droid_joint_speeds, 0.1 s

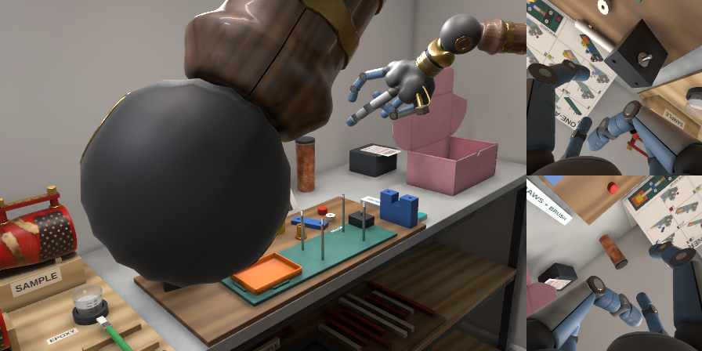R joints 95 51 -122 132 14 -60 40, 596 -260 259, 70 14 -70, 69 14 71, 18, tips 0 34 121, 71 17 184, 0 72 179, -77 0 179. L joints 98 50 -126 115 15 -37 32, 622 306 157, 72 -20 -66, -64 18 -75, 19, tips 0 -34 122, 62 0 179, 0 -72 179, -62 0 179. Torso joints 564. Base. Camera -144 686 515, 74 -59 -32, -63 -77 -5

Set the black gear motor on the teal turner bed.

[0.00, 0.00, 0.00, -0.01, 0.00, 0.00, 0.00, 0.91, 0.000, 0.000, 0.000, 0.000, 0.000, 0.000, 0.000, 0.000, 0.000, 0.000, 0.000, 0.000, -0.04, -0.14, -0.05, -0.25, -0.20, 0.18, 0.09, 0.91, 0.000, 0.000, 0.000, 0.000, 0.000, 0.000, 0.000, 0.000, 0.000, 0.000, 0.000, 0.000, 0.003, 0.000, 0.000, 0.00]
